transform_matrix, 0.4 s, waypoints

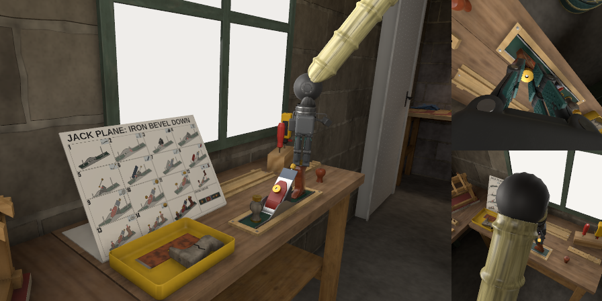R 706 -398 132, 0 0 -100, 2 100 0, 19. Base. Camera 773 658 426, 17 -95 -26, -98 -18 3
matrix: -1.000 0.024 0.001 0.706 0.024 1.000 0.004 -0.398 -0.001 0.004 -1.000 0.132; gripper: 0.019
base: 0.000 0.000 0.000

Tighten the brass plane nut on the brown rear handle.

matrix: -0.921 0.390 -0.007 0.706 0.390 0.921 0.002 -0.397 0.007 -0.001 -1.000 0.132; gripper: 0.009
